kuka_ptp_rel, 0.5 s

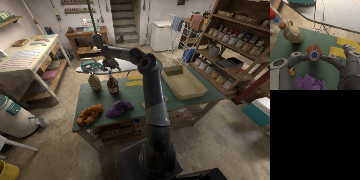R joints 26 56 55 66 139 -61 -45, 873 21 315, 47 1 -88, 3 -100 1, 30, tips 0 -29 158, 30 98 175, 0 24 160, -30 97 176. Torso joints 850. Camera 15 125 899, 63 -28 -73, -40 -92 0

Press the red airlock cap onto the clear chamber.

PTP_REL {A1 10.16, A2 -7.71, A3 -0.89, A4 16.90, A5 -2.25, A6 8.21, A7 5.68}
GRIP(47.6)
SET_thumb({thumb_x 0.0, thumb_y -1.4, thumb_z 0.1})
SET_index({index_x 0.0, index_y 14.4, index_z -11.2})
SET_middle({middle_x 0.0, middle_y 3.0, middle_z 0.0})
SET_ring({ring_x 0.0, ring_y 16.4, ring_z -12.4})
